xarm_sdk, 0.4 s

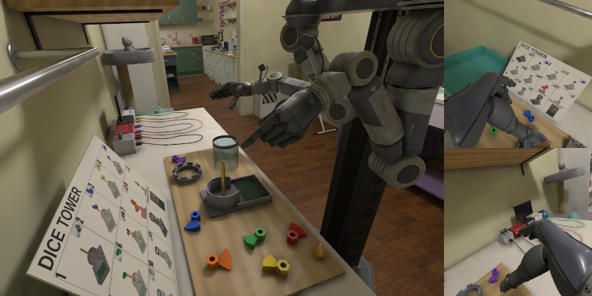R 336 -342 237, 83 23 -51, 43 -85 31, 96, tips 15 -12 123, 21 106 124, 4 106 125, -13 107 122, -28 104 102. L 416 138 296, 55 -55 -63, -69 -73 3, 72, tips 15 12 123, 16 -105 124, 6 -43 77, -10 -39 70, -21 -39 61. Base. Camera 628 560 502, -27 -85 -46, -95 32 -4
right.set_servo_cartesian([335.9, -342.3, 237.4, 148.9, -53.6, 52.4])
right.set_gripper_position(850)
right.move_thumb(14.9, -12.0, 123.1)
right.move_index(21.1, 105.6, 124.2)
right.move_middle(3.9, 106.3, 125.3)
right.move_ring(-12.6, 106.7, 121.6)
right.move_little(-28.2, 104.3, 102.2)
left.set_servo_cartesian([416.1, 137.9, 295.9, 177.0, -50.6, -41.1])
left.set_gripper_position(634)
left.move_thumb(15.1, 12.3, 123.0)
left.move_index(15.6, -105.4, 123.8)
left.move_middle(6.4, -43.4, 76.6)
left.move_ring(-10.3, -39.3, 70.5)
left.move_little(-21.3, -39.0, 61.2)
base.move(0.0, 0.0, 0.0)

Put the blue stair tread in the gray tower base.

right.set_gripper_position(708)
right.move_index(16.4, 105.6, 124.2)
right.move_middle(4.9, 53.7, 98.8)
right.move_ring(-11.5, 52.6, 102.3)
right.move_little(-24.1, 65.1, 103.9)
left.move_thumb(15.0, 11.9, 123.1)
left.move_index(15.5, -105.6, 124.0)
left.move_middle(6.4, -43.4, 74.5)
left.move_ring(-10.3, -39.7, 66.8)
left.move_little(-21.1, -39.2, 59.6)
base.move(-0.3, 0.1, 0.0)
